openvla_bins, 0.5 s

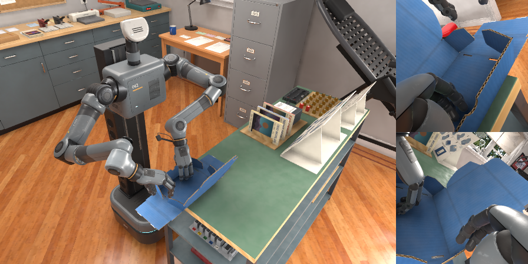R -142 227 1075, 16 78 60, 98 -20 -1, 45, tips 17 16 123, 26 77 125, 6 78 125, -15 78 121. L -78 190 1270, -4 78 63, -36 -60 72, 41, tips 17 -18 123, 26 -78 124, 6 -73 124, -15 -71 121. Base. Camera 1786, 1 -81 -59

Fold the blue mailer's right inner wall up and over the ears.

47 133 162 145 172 38 120 128 128 128 128 128 128 128 128 128 128 128 128 128 128 128 128 128 128 107 128 128 128 128 128 128 128 128 128 128 128 128 128 128 128
